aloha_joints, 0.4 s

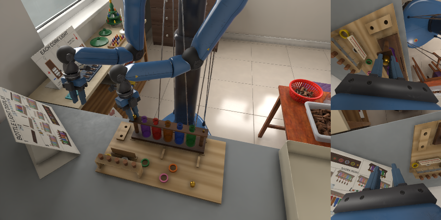R joints 38 1 114 8 -105 -36, 399 -429 197, 21 1 -98, -1 100 0, 33. L joints -54 25 74 -9 -103 113, 395 -162 156, 8 15 -98, -87 50 0, 21. Torso joints 774. Base. Camera 936 157 855, -65 -20 -74, -26 96 -3
[-0.946, 0.437, 1.285, -0.162, -1.793, 1.967, 0.22, 0.665, 0.017, 1.985, 0.137, -1.839, -0.623, 0.35, 0.774, 0.000, 0.000, 0.000]

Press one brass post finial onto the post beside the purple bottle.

[-0.944, 0.443, 1.240, -0.159, -1.755, 1.971, 0.00, 0.663, 0.023, 1.976, 0.136, -1.838, -0.622, 0.35, 0.774, 0.000, 0.000, 0.000]
